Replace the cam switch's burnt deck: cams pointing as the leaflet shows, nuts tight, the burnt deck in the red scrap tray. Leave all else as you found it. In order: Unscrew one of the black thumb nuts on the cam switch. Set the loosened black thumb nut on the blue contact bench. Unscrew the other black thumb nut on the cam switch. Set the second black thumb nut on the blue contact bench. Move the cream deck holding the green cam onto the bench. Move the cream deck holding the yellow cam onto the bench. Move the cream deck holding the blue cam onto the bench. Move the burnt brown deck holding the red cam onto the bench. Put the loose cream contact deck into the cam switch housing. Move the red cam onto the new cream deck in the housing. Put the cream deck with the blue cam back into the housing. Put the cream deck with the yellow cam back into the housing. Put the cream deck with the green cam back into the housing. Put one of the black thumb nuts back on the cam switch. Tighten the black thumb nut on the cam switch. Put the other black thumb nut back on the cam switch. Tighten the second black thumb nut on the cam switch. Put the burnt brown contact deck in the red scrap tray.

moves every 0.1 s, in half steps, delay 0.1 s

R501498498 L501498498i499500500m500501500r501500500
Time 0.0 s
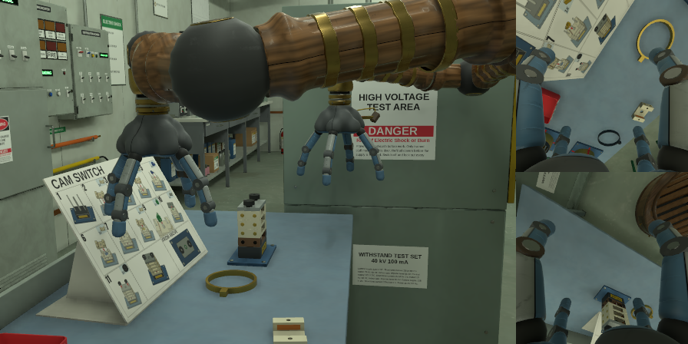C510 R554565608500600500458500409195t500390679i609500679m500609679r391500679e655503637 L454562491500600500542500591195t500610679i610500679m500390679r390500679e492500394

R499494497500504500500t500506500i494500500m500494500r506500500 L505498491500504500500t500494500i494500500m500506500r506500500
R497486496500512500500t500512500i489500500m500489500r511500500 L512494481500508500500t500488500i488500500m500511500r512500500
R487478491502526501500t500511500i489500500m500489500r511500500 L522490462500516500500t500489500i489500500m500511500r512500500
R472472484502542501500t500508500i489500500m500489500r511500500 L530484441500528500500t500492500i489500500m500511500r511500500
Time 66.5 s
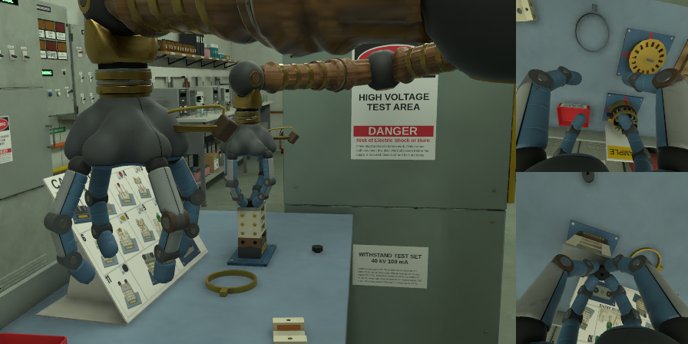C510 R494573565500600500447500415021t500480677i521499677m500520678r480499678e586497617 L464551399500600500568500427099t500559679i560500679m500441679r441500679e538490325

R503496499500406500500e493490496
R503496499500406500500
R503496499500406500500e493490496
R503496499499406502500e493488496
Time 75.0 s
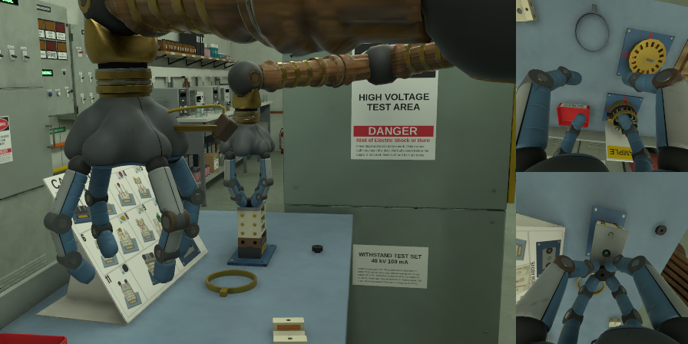C510 R494573565500600500578500437021t500481678i520499678m501521678r480500678e585494617 L464551399500600500568500427099t500559679i560500679m500441679r441500679e538490325

R503498499500406500500
R503498499500406500500e495490497
R503496499499420502500
R503498499500458500500
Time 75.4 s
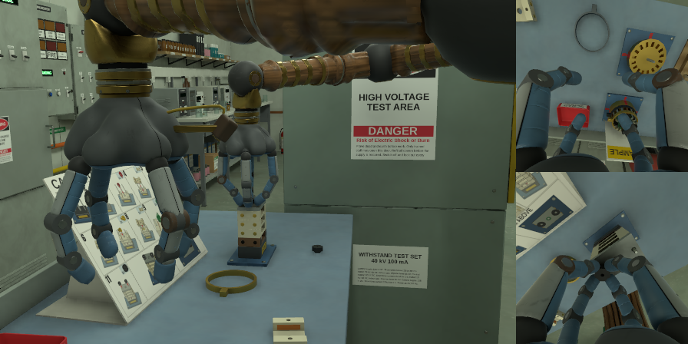C510 R494573565500600500600500504021t500481678i520499678m501521678r480501678e585492617 L464551399500600500568500427099t500559679i560500679m500441679r441500679e538490325

R503498499500488500500i481501489m498482490r517499490
hold
hold
Rt500507497i488501494m499489495r511499495
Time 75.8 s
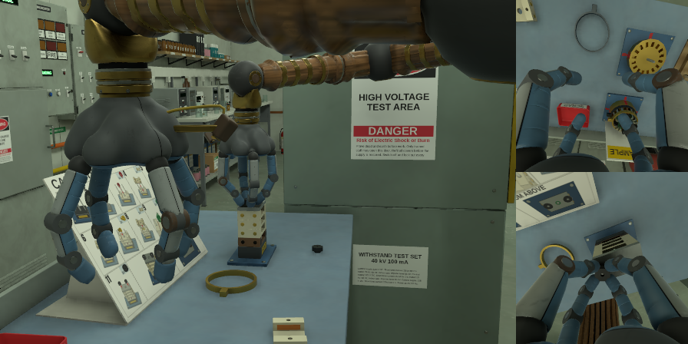C510 R494573565500600500597500523021t500481678i520499678m501521678r480500678e584492617 L464551399500600500568500427099t500559679i560500679m500441679r441500679e538490325

R503498499498506499500t500501499i498500499m500498499r502500499
R504496500498520499500t500499500i501500500m500501500r499500500
R504496500499536502500t500499500i501500500m500501500r499500500
R504498502500560500500t500498499i501501499m499502499r498500499e496504495
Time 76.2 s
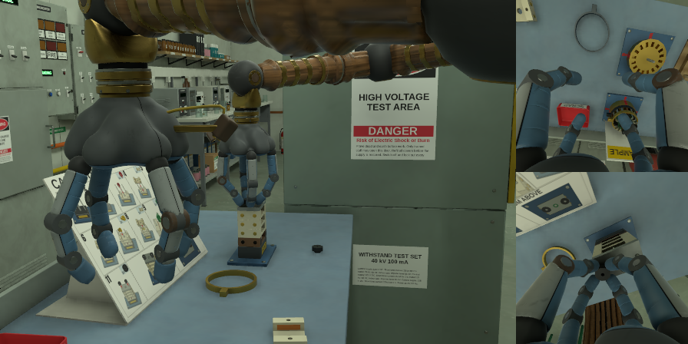C510 R494572565500600500599500514024t500479678i523499679m502523678r479501678e585492617 L464551399500600500568500427099t500559679i560500679m500441679r441500679e538490325

R504498502500584500500t500498499i502501499m499502499r497500499
R502498501500594500500t500494500i505501499m499505500r494500500
R504500502500594500500i506501500m499505501r494499501
R502500501500594500500t500496501m499503501
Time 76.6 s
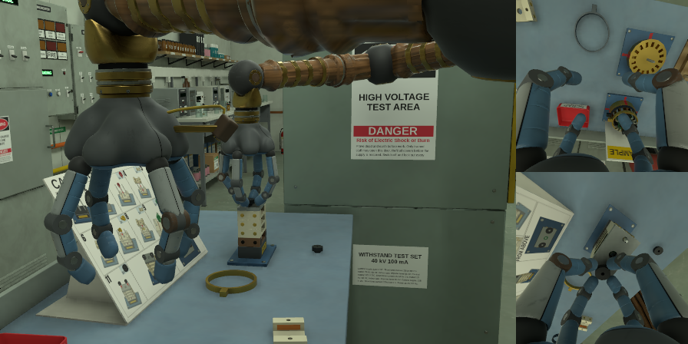C510 R494572565500600500588500453032t500475678i526499678m501526678r475501677e585494617 L464551399500600500568500427099t500559679i560500679m500441679r441500679e538490325

R502498501500594500500t500498501i502500501
R504498500500594500500r499500501
R504500500500596500500e497514496
R502498501500596500500
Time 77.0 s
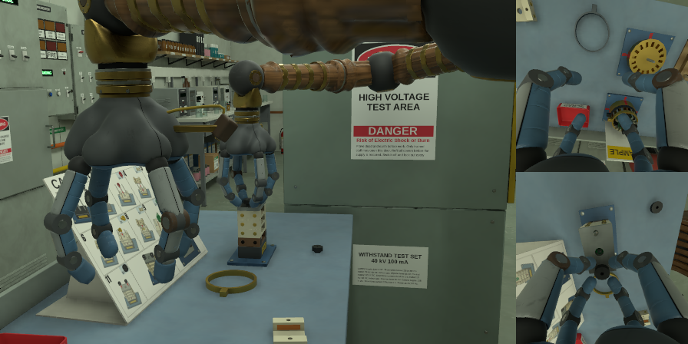C510 R494572565500600499535499406037t500472679i529500679m500528678r472500679e586499616 L464551399500600500568500427099t500559679i560500679m500441679r441500679e538490325

R502498501500594500500
R502498501501594498500e494518490
R504500502501594498500
R504498502500594500500e496514494
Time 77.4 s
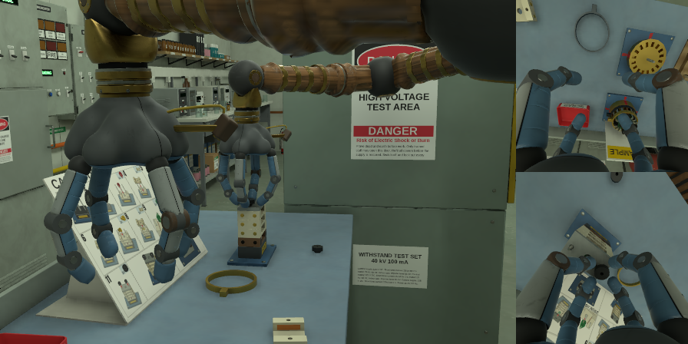C510 R494572565500600500464500407037t500472679i529500679m500528678r471500679e586502616 L464551399500600500568500427099t500559679i560500679m500441679r441500679e538490325

R504500500500594500500
R503498499500594500500
R503500499500594500500e496518491
R502500501500594500500
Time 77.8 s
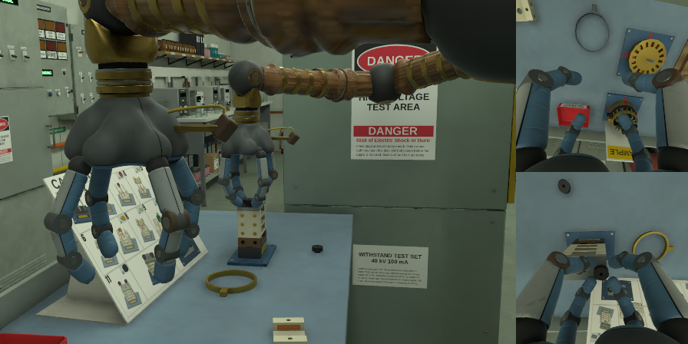C510 R494572565500600500412500453037t500472679i529500679m500528678r471500679e586507615 L464551399500600500568500427099t500559679i560500679m500441679r441500679e538490325

R504498502500594500500
R504498502500596500500e497520492
R504498502502596501500
R502498501500594500500
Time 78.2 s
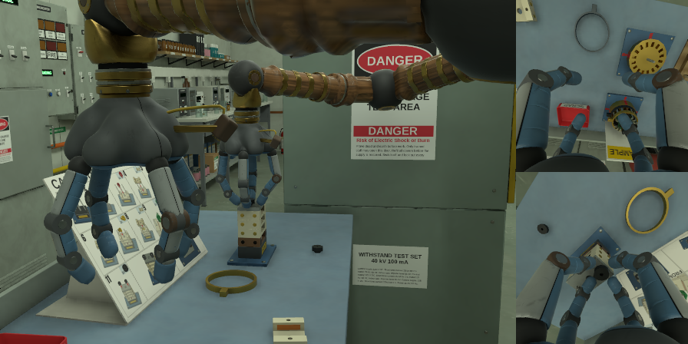C510 R494572565500600500403500524037t500472679i529500679m500528678r471500679e586511614 L464551399500600500568500427099t500559679i560500679m500441679r441500679e538490325

R503500499500594500500e497524487
R504500502500594500500
R502498501502596501500e497524487
R503498499500598500500
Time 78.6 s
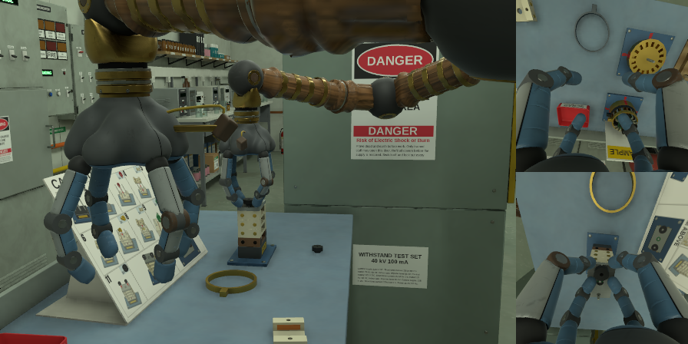C510 R494572565500600500443500582037t500472679i529500679m500528678r471500679e587516611 L464551399500600500568500427099t500559679i560500679m500441679r441500679e538490325

R503498499500598500500e497526485
R504500502500598500500
R504500502502598501500e497526485
R504500500502598501500
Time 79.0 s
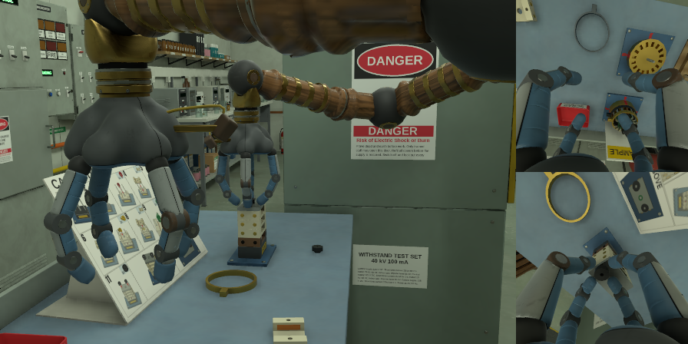C510 R494572565501600500515500599037t500472679i529500679m500528678r471500679e587522609 L464551399500600500568500427099t500559679i560500679m500441679r441500679e538490325

R502498501500580500500
R503500499500542500500e496508491
hold
R504498502
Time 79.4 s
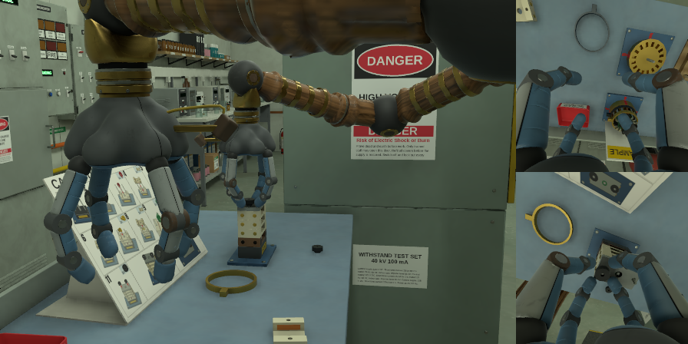C510 R494572565500600500558500582037t500472679i529500679m500528678r471500679e587527606 L464551399500600500568500427099t500559679i560500679m500441679r441500679e538490325

hold
hold
R502498501500498500500t500502500i498500500m500499500r502500500
Rt500505500i495500500m500496500r505500500
R504498500500494500500r505500500
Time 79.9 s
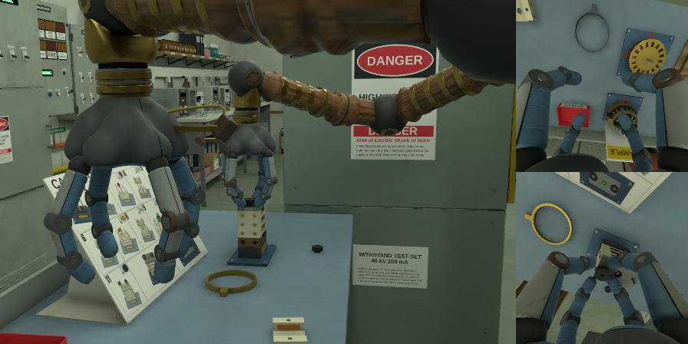C510 R494572565500600500557500582037t500472679i529500679m500528678r472500679e587527606 L464551399500600500568500427099t500559679i560500679m500441679r441500679e538490325

R504498500500490500500t500505500i495500500m500496500r506500500
R502498501499480502500t500504500i495500500m500496500r505500500e497478510
R502498501499464502500t500503500i495500500m500496500e497460519
R504498502500438500500t500501499i498500499m500499499r503500498e495458518
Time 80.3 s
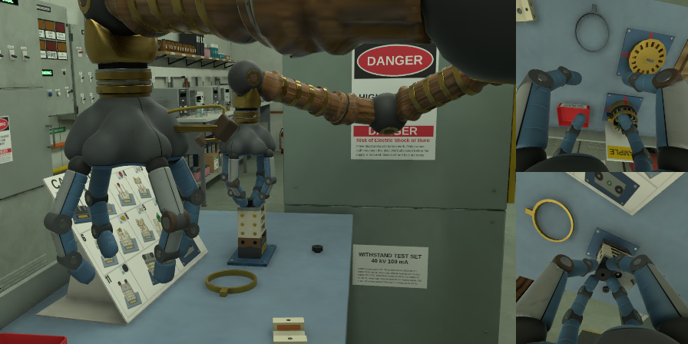C510 R494572565500600500550500587026t500478679i523500679m500524679r478500679e587525607 L464551399500600500568500427099t500559679i560500679m500441679r441500679e538490325

R504500502500414500500t500505497i492500495m501492496r509501495
R502500501500404500500t500510494i485500491m501485492r516501491e495474509
R502498501498402499500t500513493i481501489m501481489r521501488
R502496501498402499500m501482490e495470509
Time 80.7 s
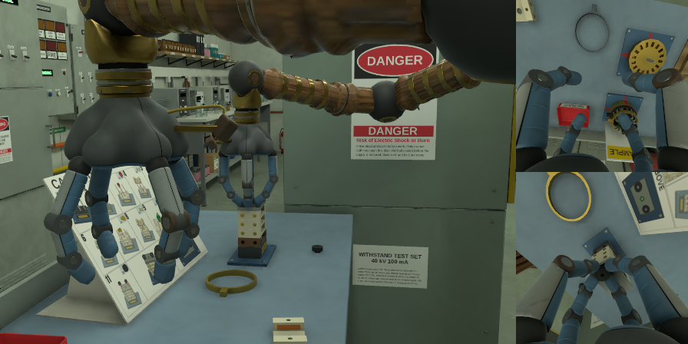C510 R494572565500600501493499600022t500480678i521499678m499522678r479499679e587517611 L464551399500600500568500427099t500559679i560500679m500441679r441500679e538490325

R502496501499402502500
R502496501499402502500t500511494e496472507
R502496501500404500500i483501491
R501496503500406500500
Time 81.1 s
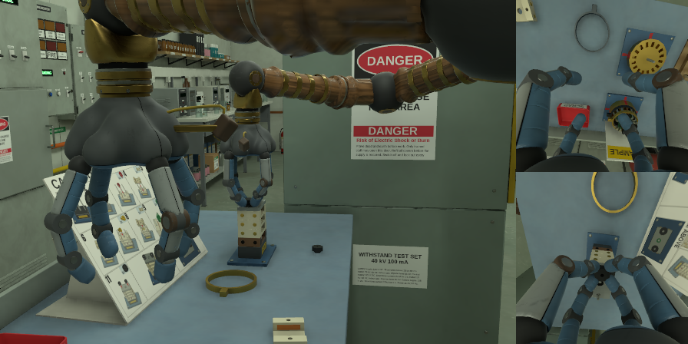C510 R494572565500600500427500568021t500481677i520499678m499521678r480499678e587512613 L464551399500600500568500427099t500559679i560500679m500441679r441500679e538490325

R502496501498406499500e494478504
R500496500498406499500
R500496500499406502500e493480501
R500496500499406502500
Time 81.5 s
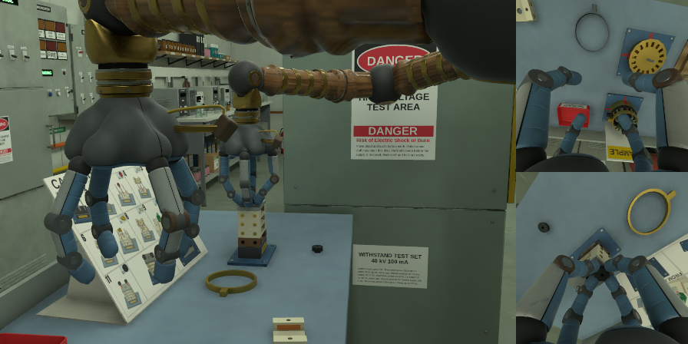C510 R494572565501600500400501503021t500480678i520499678m500521677r480499678e586507615 L464551399500600500568500427099t500559679i560500679m500441679r441500679e538490325

R500496500500406500500e493478501
R500496500500406500500i483501490m499484491r519501489
R501496498499406502500e495480502
R501496498499406502500
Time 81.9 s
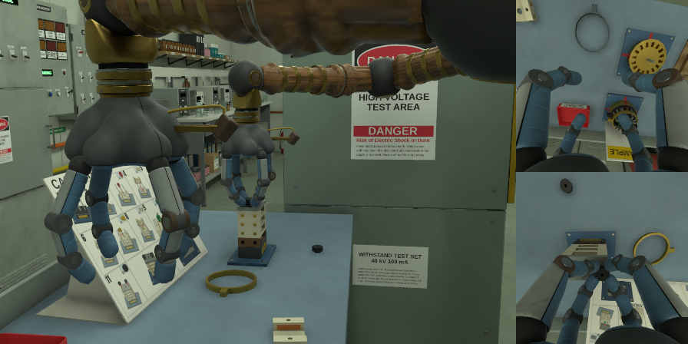C510 R494572565501600500422501437021t500480678i520499678m500521677r480499678e586503615 L464551399500600500568500427099t500559679i560500679m500441679r441500679e538490325

R501496498500406500500
R501496498500406500500e491488495
R501496498499404502500
R503498499499404502500e496486500
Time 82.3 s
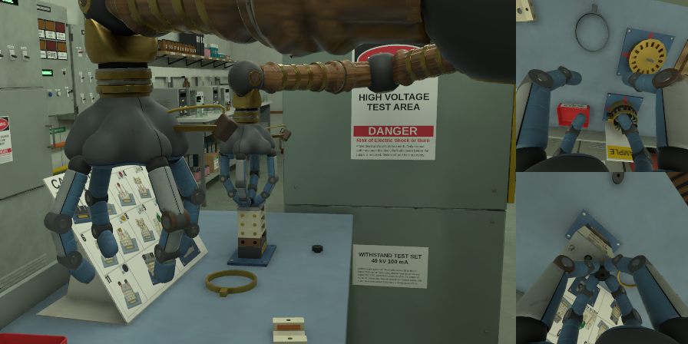C510 R494572565500600500483501401021t500481678i520498678m500521677r480500678e585499616 L464551399500600500568500427099t500559679i560500679m500441679r441500679e538490325

R503500499500406500500
R503498499500406500500i482503490m497484491r518499490e491490495
R503498499498406499500
R503498499497406501500e493490496
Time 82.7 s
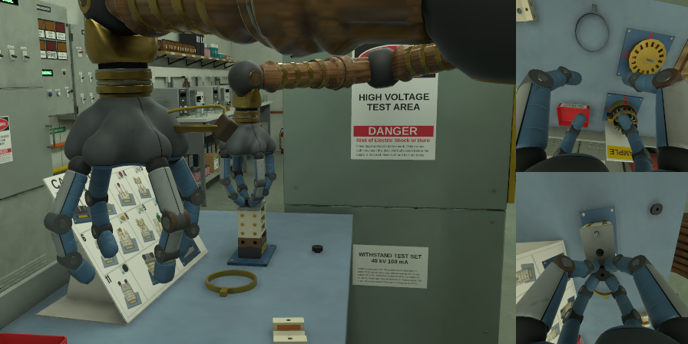C510 R494572565500600500553500415021t500481678i521498678m500521677r480500678e585496616 L464551399500600500568500427099t500559679i560500679m500441679r441500679e538490325

R503498499499406502500
R503498499499406502500e493490496
R503500499500408500500
R503498499500408500500
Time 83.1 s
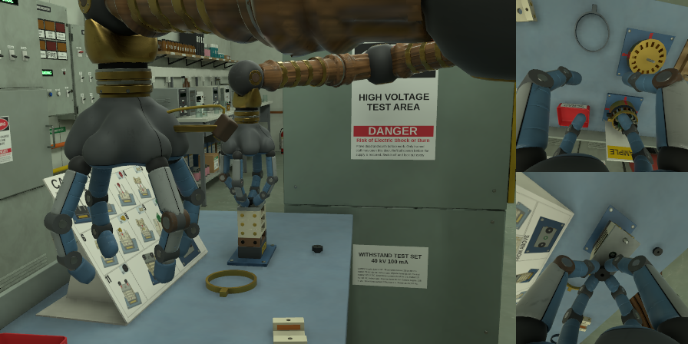C510 R494572565500600500596500471021t500481678i520499678m500521677r480499678e585493617 L464551399500600500568500427099t500559679i560500679m500441679r441500679e538490325

R504496500500424500500e496494498
R504494500499460502500
R503490499
R502488501
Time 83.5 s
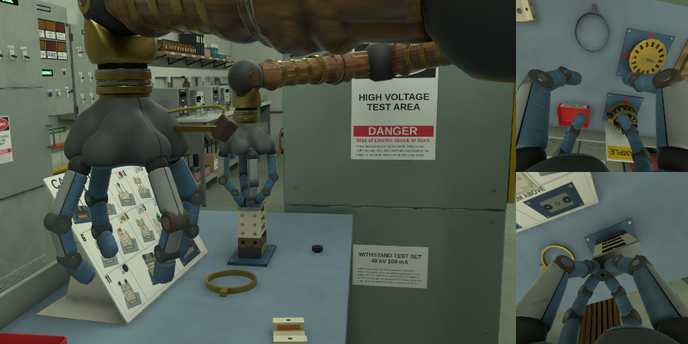C510 R494572565500600500597500523021t500481678i520499678m500521677r480499678e585492617 L464551399500600500568500427099t500559679i560500679m500441679r441500679e538490325

R502488501
Rt500510495i485502492m498486493r516499492
Rm498487493
R504500502
